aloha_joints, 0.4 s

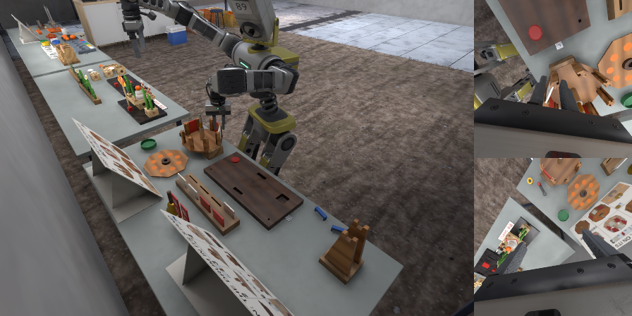R joints 127 26 -104 57 117 -110 52, 510 -210 472, 0 0 -100, 34 94 0, 110. L joints 108 23 -114 132 92 -67 -8, 271 58 168, 0 0 -100, 92 -39 0, 26. Torso joints 436. Base. Camera 623 1008 800, -33 -70 -63, -90 43 -1
[1.885, 0.399, -1.983, 2.298, 1.603, -1.164, -0.144, 0.24, 2.220, 0.452, -1.821, 0.992, 2.042, -1.924, 0.902, 1.00, 0.436, 0.000, 0.000, 0.000]

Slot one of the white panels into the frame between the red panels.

[1.982, 0.827, -2.094, 2.347, 1.623, -1.232, -0.358, 0.27, 2.220, 0.452, -1.821, 0.992, 2.042, -1.924, 0.902, 1.00, 0.436, 0.000, 0.000, 0.000]
